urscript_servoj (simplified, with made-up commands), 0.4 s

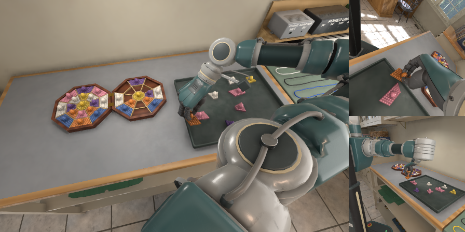R joints 77 111 -92 128 122 -62 -75, 266 -314 882, -1 0 -100, 20 98 0, 8, tips 15 36 124, 23 60 126, 5 57 124, -10 43 56, -22 41 51. Torso joints 635. Base. Head -46 57. Camera 99 -55 1342, 38 -39 -84, -72 -69 0
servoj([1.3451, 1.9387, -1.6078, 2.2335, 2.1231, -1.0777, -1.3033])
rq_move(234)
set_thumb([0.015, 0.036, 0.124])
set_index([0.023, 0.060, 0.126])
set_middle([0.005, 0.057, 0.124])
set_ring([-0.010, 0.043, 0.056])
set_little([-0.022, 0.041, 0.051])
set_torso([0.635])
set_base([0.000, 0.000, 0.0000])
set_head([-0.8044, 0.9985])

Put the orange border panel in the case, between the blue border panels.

servoj([1.3007, 1.9163, -1.5694, 2.2807, 2.0179, -0.8875, -0.9288])
rq_move(255)
set_thumb([0.017, 0.050, 0.119])
set_index([0.021, 0.049, 0.122])
set_middle([0.005, 0.051, 0.122])
set_little([-0.021, 0.041, 0.052])
set_base([0.000, 0.000, -0.0001])
set_head([-0.8027, 0.9979])
